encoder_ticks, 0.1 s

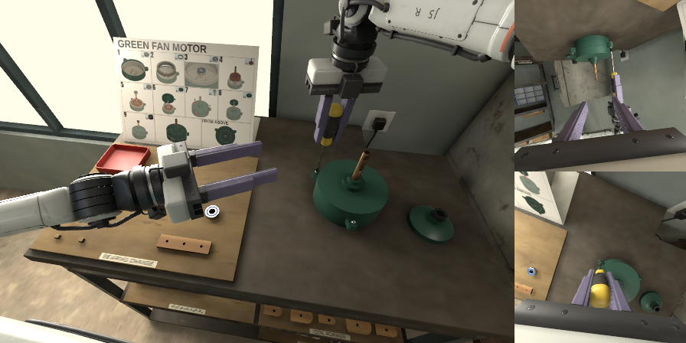R joints 104 2 -114 47 -63 83 24, 593 -49 174, 1 1 -100, 28 -96 -1, 29. L joints 26 68 -53 130 -157 -2 -145, 436 70 224, 54 -84 -6, 84 54 0, 60. Torso joints 367. Base. Head 12 49. Camera 146 16 534, 65 14 -75, 21 -98 0
3231,2066,749,2579,1329,2988,2320,29,2342,2825,1444,3529,266,2021,403,60,367,0,0,2048,2185,2603

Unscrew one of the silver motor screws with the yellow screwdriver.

3219,2069,772,2575,1306,2998,1993,0,2345,2826,1443,3529,267,2022,404,60,367,0,0,2048,2185,2603
